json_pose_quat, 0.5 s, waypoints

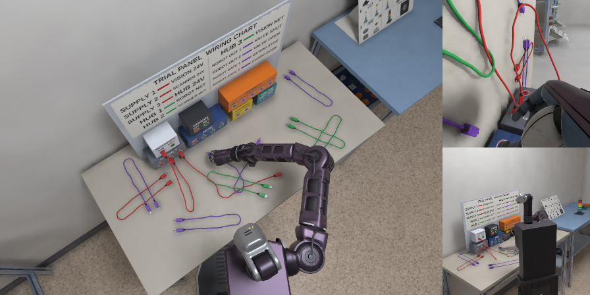R 525 82 79, 64 39 -67, -52 85 0, 17, tips 12 18 105, 13 60 106, 5 36 62, -9 34 55, -18 33 50. Base. Camera 41 89 1322, 38 -3 -92, -9 -100 -1
{"arm": {"position": [0.525, 0.082, 0.079], "rotation": [0.393, -0.247, 0.879, 0.111], "gripper": 0.017, "thumb": [0.012, 0.018, 0.105], "index": [0.013, 0.060, 0.106], "middle": [0.005, 0.036, 0.062], "ring": [-0.009, 0.034, 0.055], "little": [-0.018, 0.033, 0.050]}, "base": [0.000, 0.000, 0.000]}

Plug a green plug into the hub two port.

{"arm": {"rotation": [0.391, -0.249, 0.879, 0.111], "gripper": 0.018, "thumb": [0.012, 0.019, 0.105], "index": [0.013, 0.061, 0.106], "little": [-0.018, 0.033, 0.049]}, "base": [0.000, 0.000, -0.026]}
